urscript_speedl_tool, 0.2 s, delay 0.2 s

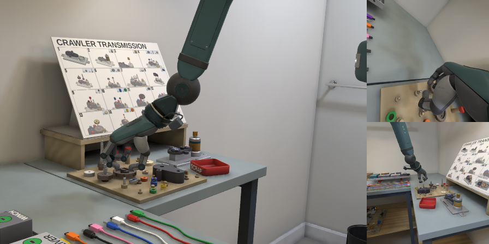R -123 286 966, -7 99 8, -100 -7 -1, 9, tips 17 30 107, 18 65 108, 6 44 74. Base. Camera 336, 1 17 99, 100 -5 0

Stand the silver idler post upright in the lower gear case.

speedl(in_tool([0.006, -0.004, 0.063, 0.00, 0.00, 0.00]), a=5)
rq_move(246)
set_thumb([0.000, 0.001, -0.002])
set_index([0.000, -0.004, 0.000])
set_middle([0.000, 0.000, 0.000])
set_base([0.000, 0.000, 0.00])
